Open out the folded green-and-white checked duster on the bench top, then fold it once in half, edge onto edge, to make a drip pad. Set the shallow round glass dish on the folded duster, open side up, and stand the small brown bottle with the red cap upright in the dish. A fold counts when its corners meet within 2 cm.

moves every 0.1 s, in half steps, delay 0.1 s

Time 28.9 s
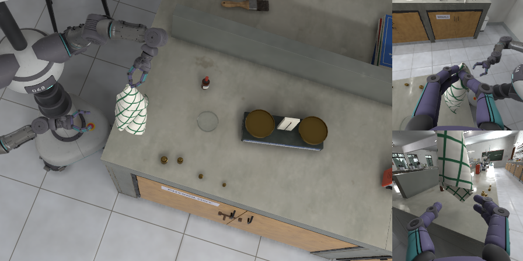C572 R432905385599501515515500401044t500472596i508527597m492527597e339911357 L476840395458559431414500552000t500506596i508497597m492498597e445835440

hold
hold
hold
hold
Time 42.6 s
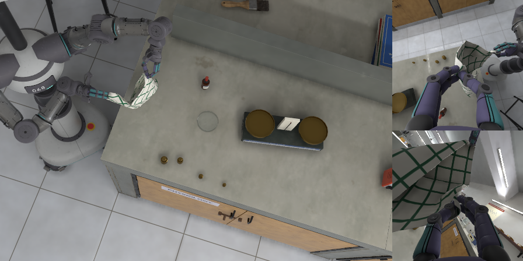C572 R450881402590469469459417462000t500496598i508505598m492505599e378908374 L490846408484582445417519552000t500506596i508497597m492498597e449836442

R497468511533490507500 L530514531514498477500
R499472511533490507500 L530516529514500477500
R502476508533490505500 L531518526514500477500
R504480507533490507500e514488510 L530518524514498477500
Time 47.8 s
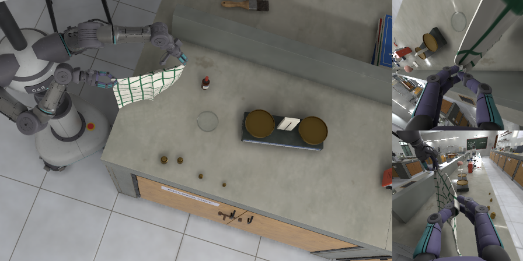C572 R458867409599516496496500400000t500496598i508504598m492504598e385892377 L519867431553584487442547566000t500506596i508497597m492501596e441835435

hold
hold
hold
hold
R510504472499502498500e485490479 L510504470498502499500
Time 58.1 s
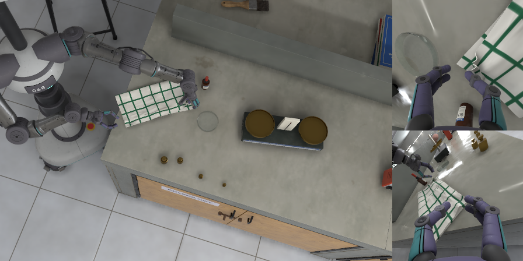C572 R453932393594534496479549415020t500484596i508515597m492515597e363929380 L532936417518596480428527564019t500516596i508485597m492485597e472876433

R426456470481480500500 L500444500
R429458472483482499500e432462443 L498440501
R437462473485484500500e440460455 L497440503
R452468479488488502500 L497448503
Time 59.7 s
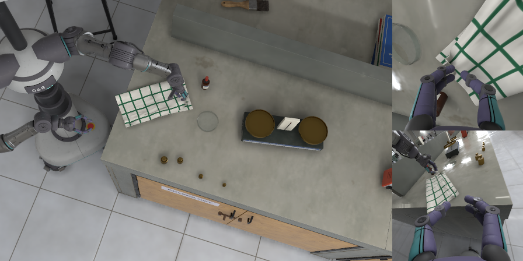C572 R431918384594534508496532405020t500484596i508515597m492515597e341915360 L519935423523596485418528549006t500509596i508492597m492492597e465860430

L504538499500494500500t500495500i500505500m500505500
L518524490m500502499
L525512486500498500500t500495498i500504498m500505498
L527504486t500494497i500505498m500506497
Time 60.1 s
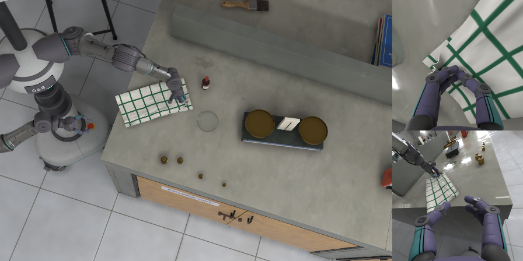C572 R431918385594534508496532405020t500484596i508515597m492515597e341915360 L521943422524596486415528545000t500504596i508497597m492497597e467866429

L527500486
L527500486m500505498
L525500486
L526500488
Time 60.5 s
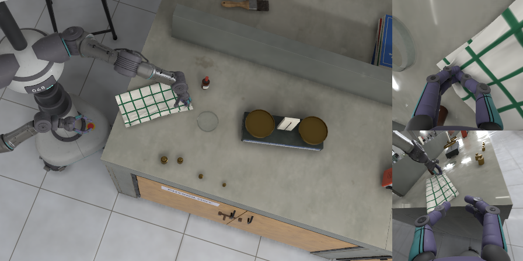C572 R431918384594534508496532405020t500484596i508515597m492515597e341915360 L526943420524596486415528545000t500503595i508498596m492499596e469871428

L526500488
L522500489
L520500490
L520500490
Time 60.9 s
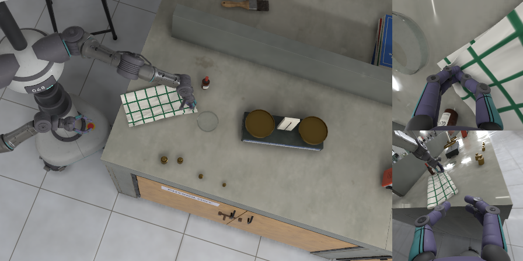C572 R431918384594534508496532405020t500484596i508515597m492515597e341915360 L531943417524596486415528545000t500503595i508498596m492499596e471878429

L518498490499500498500
L514490492499500496500
L510478493499500496500
L504462499
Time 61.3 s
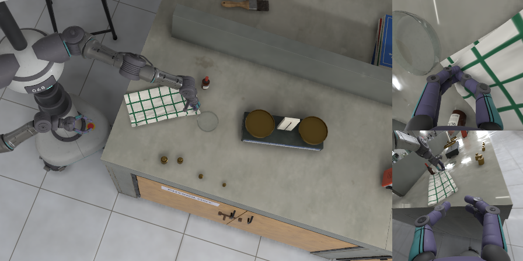C572 R431918384594534508496532405020t500484596i508515597m492515597e341915360 L535941415526596485416530545000t500503595i508498596m492499596e472883431

L499450504501500502500
L495446506501500504500
L493450504
L495470504501500502500
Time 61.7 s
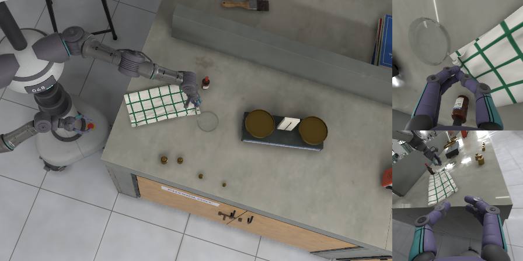C572 R431918385594534508496532405020t500484596i508515597m492515597e341915360 L535931416524596486415528545000t500503595i508498596m492499596e471877431

hold
Lt500497499i500502499m500503499
hold
R501500504t500502500i500498500m500499500 L499500498498498501500
R518508518494496502500t500505500i500495500m500496500 L498502499494486502500
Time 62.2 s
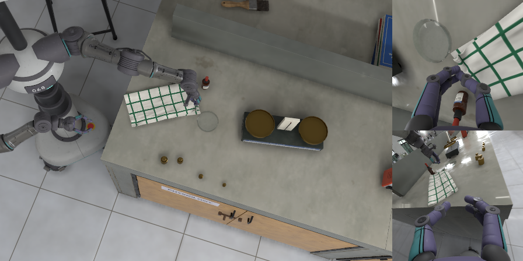C572 R431918384594534508496532405020t500484596i508515597m492515597e341915360 L534928416524596486415527545000t500503596i508498596m492499597e471875431

R540516534489492505500t500505500 L496504501490474501500
R555522550485490507500t500505500i500495500m500496500 L494506502488468502500
R565526562481486508500t500505500i500495500m500495500e582506527 L494506502486466502500
R570528566480484508500t500505500i500495500 L494506502486466502500e493492490
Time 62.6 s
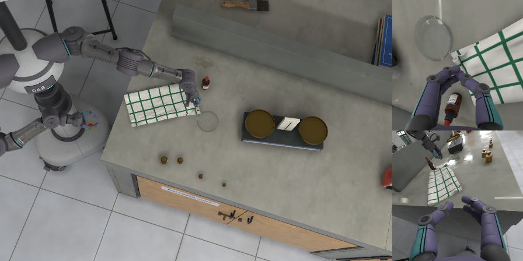C572 R441923393592539511502523403010t500490596i508510597m492512597e356916364 L534930416525595483408529525000t500503596i508498596m492499597e470872430

R573528568479484506500t500505500i500495500m500495500 L494506502486466502500
R570526566479486506500t500505500i500495500m500495500 L494506502486466502500
R567526563481486508500t500505500i500495500m500495500 L492506502486466502500
R558524553483488507500m500495500 L492506502486466502500
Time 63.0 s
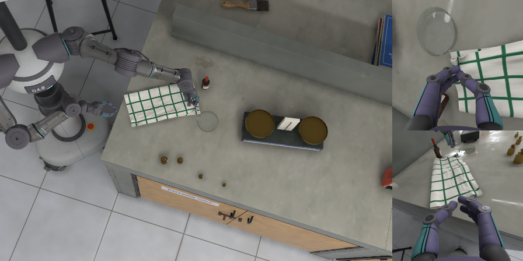C572 R455928407588545514511510401000t500495596i508505597m492507597e370914371 L533931416528594480404529500000t500503596i508498596m492499597e469871429

R546522540487490506500t500502499i500498499m500499499e547490544 L494506502486466502500
R532524528492494502500t500506497i500494497m500496498 L494506502486466502500
R520526519t500508496i500493497m500495498 L494506500486468502500
R516528510t500505498i500496498m500497499 L494506500488468502500
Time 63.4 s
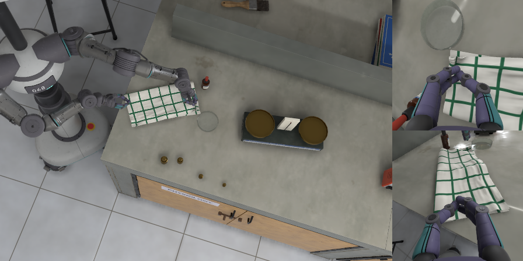C572 R466935417585550516519500402000t500498596i508502597m492504596e382912382 L531933416533592478408525469000t500503596i508498596m492499597e467868428

R514530506 L494506502488466502500
R512530505 L494506502486466502500
R510528505 L494506500486466502500
R506516505 L492506500486466502500
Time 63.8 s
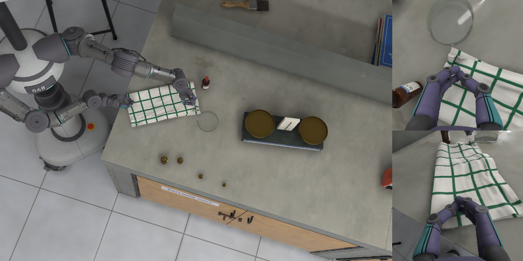C572 R469941418585550516518500402000t500498596i508502596m492503596e383914387 L530934417537590478420519444000t500503596i508498596m492499597e466867426

R502504501498500501500 L492506502486466502500
Rt500506497i500494498m500496499 L494506502487468504500e495502489
L496506501487468504500
Rm500496499 L494506502486466502500
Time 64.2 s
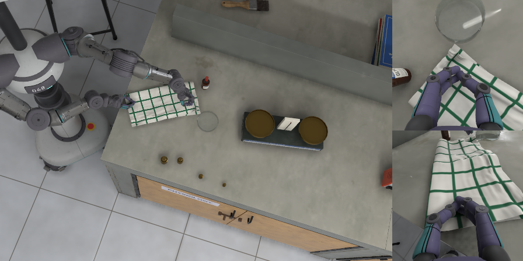C572 R470942419585550516519500402000t500499596i508502597m492503596e384914387 L529936417541589478437510423000t500503596i508498596m492499597e465867425

L494506500486466502500
L494506500486466502500
Rt500506497 L494508502488468502500
L498510501490474501500
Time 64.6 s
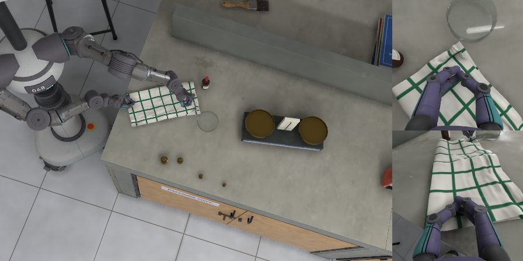C572 R470942419585550516519500402000t500499596i508501597m492502596e384914387 L527937417545587480459501409000t500503596i508498596m492499597e464866424

L502514499492480502500
L510520497496488501500
L515522495
L521516494
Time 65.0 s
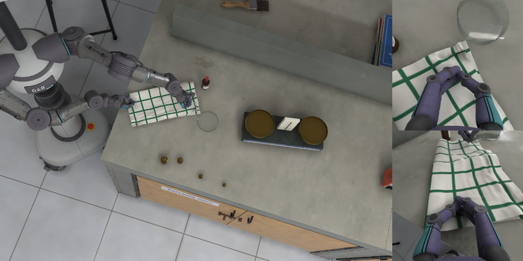C572 R470942419585550516519500402000t500499596i508501597m492502596e384914387 L528940417547587482471496404000t500503596i508498596m492499597e464869423

L524506491t500495498i500503499m500505498
L524502491
L525502492m500504498
L523502493
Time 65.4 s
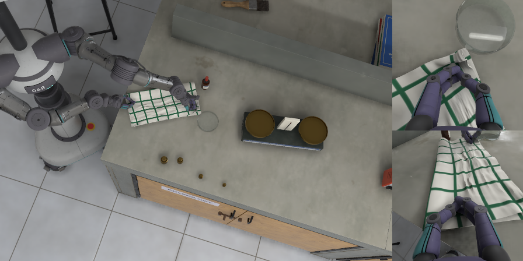C572 R470942419585550516519500402000t500499596i508501597m492502596e384914387 L533942415547587482471496404000t500503596i508498596m492500596e466875423

L522502491
L522500491
L521502494
L511502496
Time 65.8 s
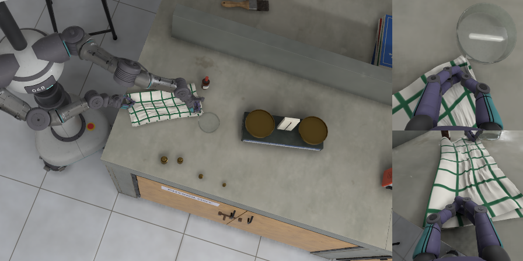C572 R470942419585550516519500402000t500499596i508501597m492502596e384914387 L538942413546587482471496404000t500503596i508498596m492501596e468882424

L504498499
L502490499
L501478502
L493466504
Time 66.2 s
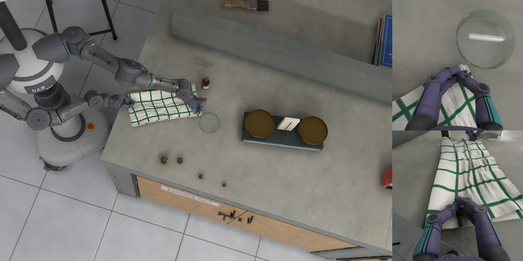C572 R470942419585550516519500402000t500499596i508501597m492502596e384914387 L540941413547587482471496404000t500502596i508498596m492500596e468882425

L488460508
L485456511
L485456513
L490472507
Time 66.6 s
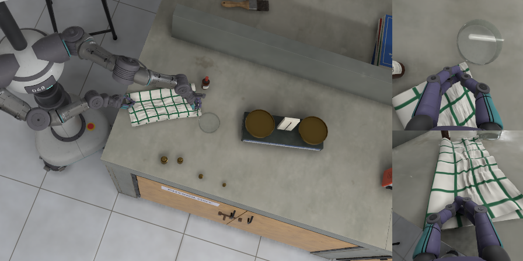C572 R470942419585550516519500402000t500499596i508501597m492502596e384914387 L537932415547587482471496404000t500502596i508498596m492500596e466871423

hold
hold
Lt500497498i500502499m500502499
hold
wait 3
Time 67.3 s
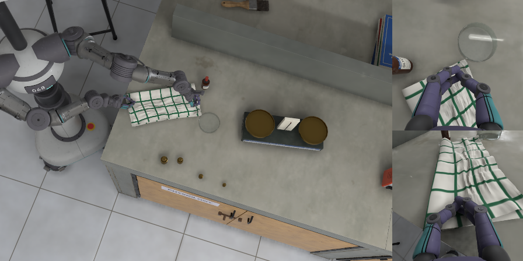C572 R470942419585550516519500402000t500499596i508501597m492502596e384914387 L536930415547587482471496404000t500503595i508498596m492499596e465870423

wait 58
R494482494 L506500492497502490500
R488462487 L514502483497504482500t500502500i500497500m500497500
R479456479501500498500m500496498 L517502480495504478500t500517503i500483503m500482503e499506496
R468460472 L517502480495504476500t500530502i500472502m500473502
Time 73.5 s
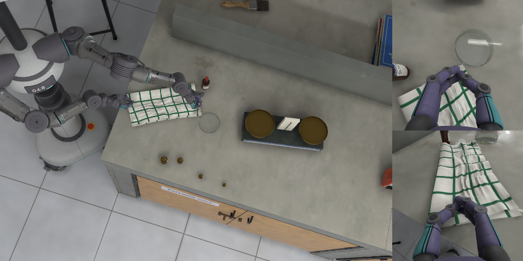C572 R468937417585550516519500402000t500499596i508501597m492502596e383912384 L538930413554582480469497405000t500504595i508497596m492498596e465870423

R452464460502502493500e455506447 L516502478497504476500t500531500i500469500m500470500
R438468448501504489500t500503499i500497499m500499500e438514441 L518502478497506476500i500478498m500477498
R432468441501504489500e428510442 L518500478495506476500
R430468442501504489500 L517500480495504476500
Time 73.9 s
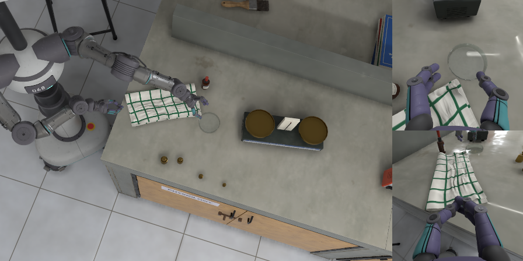C572 R455928405589544515516500401000t500498596i508502597m492503597e369913370 L543930407568568474465500406058t500536596i508466597m492467597e467871426

R428468441503504489500t500503498i500497498 L518502482497504478500
R427468439503504489500t500502499i500497499 L519502480497504476500
R430468442501502489500 L518502478497504476500
R436470446501502489500t500503499i500497499m500498499 L517500480495504478500
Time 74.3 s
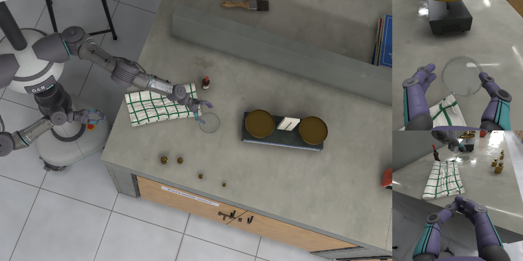C572 R439921391593536513514500401000t500498596i508502597m492503597e351910359 L547931403579555471462505407061t500537596i508464597m492464597e465880420

R447476456501504491500e430490484 L516500483496504480500
R461482468500502494500e449492490 L512502484497504482500
R480490483t500503499i500498499e471494494 L505502490
R494498494t500502499 L501500498499500496500
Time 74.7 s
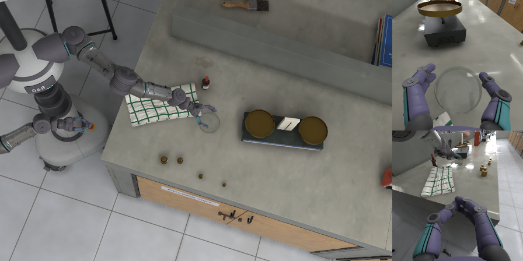C572 R430917384594531511512500401000t500498596i508502597m492503597e339908356 L550931399584544468461507408061t500537596i508464597m492464597e464888418

L502498501499500498500
hold
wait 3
Rt500503498 Lt500503500i500497500m500497500
Lt500514498i500487498m500486498
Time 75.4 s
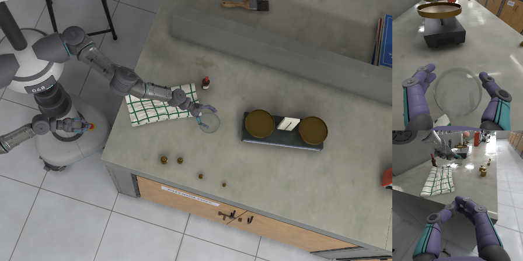C572 R430917384594531512512500401000t500498596i508502597m492503597e339908356 L550931399584544468461508408061t500537596i508464597m492464597e464889419

Ri500497498 Lt500526492i500475493m500475493
Rt500504498m500498499 Lt500530485i500469485m500469485
Ri500496498 Lt500524484i500474484m500475484
Rm500497499
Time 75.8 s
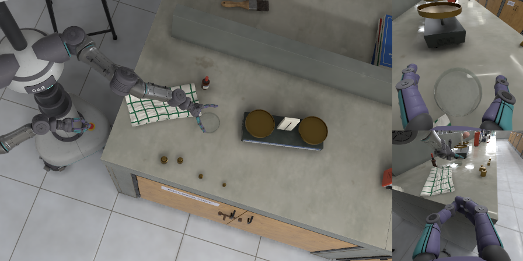C572 R430917384594531512512500401000t500498596i508502597m492503596e339908356 L550931399584544468461508408083t500563587i508438589m492438589e464889419

hold
Lm500494495
hold
Rm500498499
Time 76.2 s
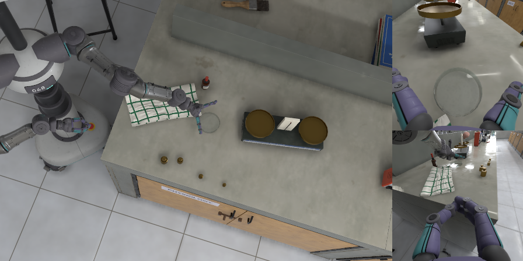C572 R430917384594531512512500401000t500498596i508501597m492502596e339908356 L550931399584544468461508408083t500573579i508427580m492430583e464889419

hold
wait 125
L498516501501506502500i500501501m500501501
L498532501502514506500t500496504i500504504m500504504
L501538502504516507500t500493506i500507506m500507506
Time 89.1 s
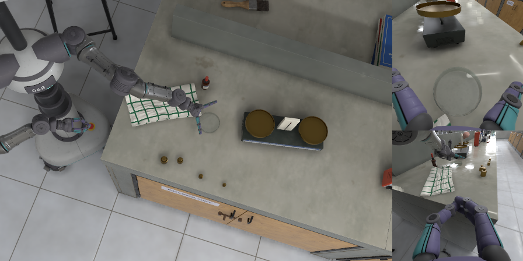C572 R430917384594531512512500401000t500498596i508501597m492502596e339908356 L550934399582545465458507410083t500573579i508428581m492428581e465891420

L501538502504516505500t500491508i500505504m500505504
L501534502502514506500t500497502i500505504m500505504
L501528502501512504500t500499501i500505504m500505504
L500516500501508502500i500504503m500504503
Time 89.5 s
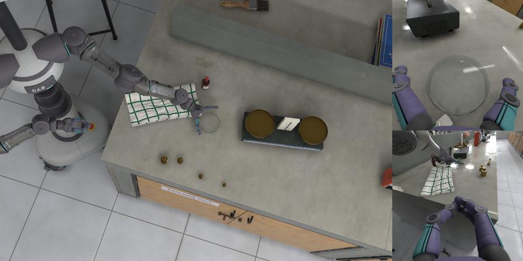C572 R430917384594531512512500401000t500498596i508501597m492502596e339908356 L550942400576549457447507415083t500565586i508434586m492434586e469897427

L500504500t500497502
Lt500499501i500501500m500501500
Lt500495504i500503502m500503502
Lt500499501i500500499m500501500
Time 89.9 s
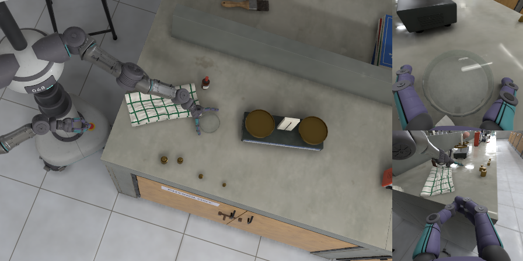C572 R430917384594531512512500401000t500498596i508501597m492502596e339908356 L550943400574550455445507417083t500564586i508438589m492438589e469898428

Lt500499501i500499500m500499500
Li500500501m500500501
Lt500497502i500504503m500504503
Lt500495503i500502501m500502501
Lm500500499
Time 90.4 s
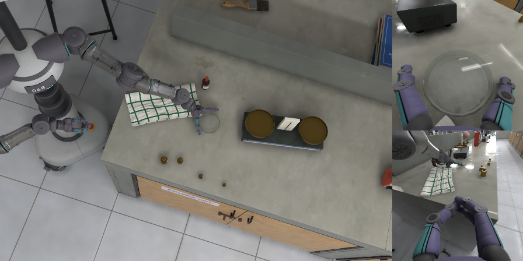C572 R430917384594531512512500401000t500498596i508501597m492502596e339908356 L550943400574550455445507417083t500563588i508438590m492438590e469898428

Lt500495503i500502501m500502501
Lt500496503i500505503m500505503
Lt500496503m500505503
Lt500496503i500505503m500505503
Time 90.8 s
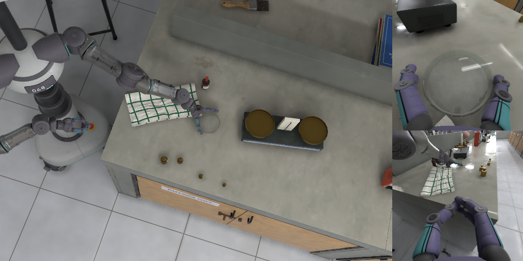C572 R430917384594531512512500401000t500498596i508501597m492502596e339908356 L550943400574550455445507417083t500556593i508443592m492443592e469898428

Lt500496503i500504503m500504503
Lt500496503i500504503m500504503
Lt500495502i500504503m500504503
Lt500494501i500506502m500506502
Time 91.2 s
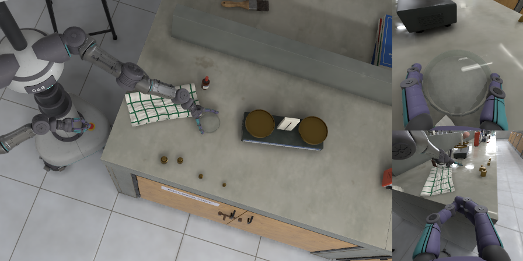C572 R430917384594531512512500401000t500498596i508501597m492502596e339908356 L550943400574550455445507417083t500552596i508447595m492447595e469898428

Lt500498501i500508502m500502501
Lt500501500i500507501
Lt500501500i500505500
Li500504499
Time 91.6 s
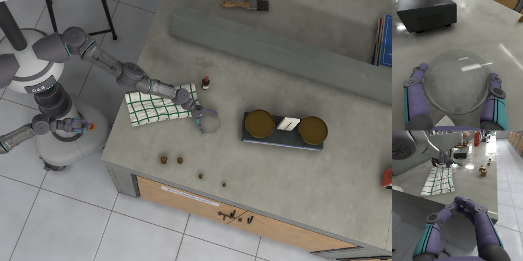C572 R430917384594531512512500401000t500498596i508501597m492502596e339908356 L550943400574550455445507417083t500551596i508455597m492448595e469898428

Li500504500
Lt500495502i500502501m500504502
Lt500488504i500506502m500509503
Lt500482505i500511503m500513504
Lt500483505i500513503m500513504
Lt500483504i500513502m500511503
Lm500510503
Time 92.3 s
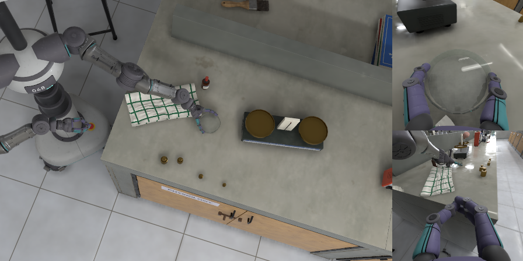C572 R430917384594531512512500401000t500498596i508501597m492502596e339908356 L550943400574550455445507417083t500549596i508457597m492452597e469898428

hold
hold
hold
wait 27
L495476504501504502500
